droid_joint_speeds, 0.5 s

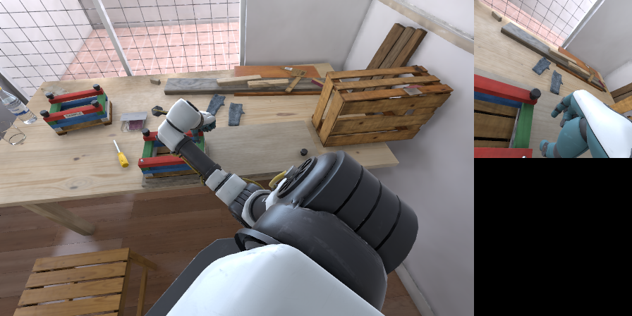R joints 18 11 92 -22 -92 60, 482 -387 207, 2 1 -100, 41 -91 0, 28, tips 15 17 124, 15 77 125, 6 43 74, -10 40 66, -21 39 60. Torso joints 450. Base. Head -51 54. Camera 35 -57 793, 38 -46 -81, -77 -64 0

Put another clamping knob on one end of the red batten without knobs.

[0.00, 0.00, 0.00, 0.01, 0.00, 0.00, 0.71, 0.000, 0.000, 0.000, 0.000, 0.000, 0.000, 0.000, 0.000, 0.000, 0.000, 0.000, 0.000, 0.000, 0.000, 0.000, 0.000, -0.019, 0.049, -0.133, 0.00, 0.00]
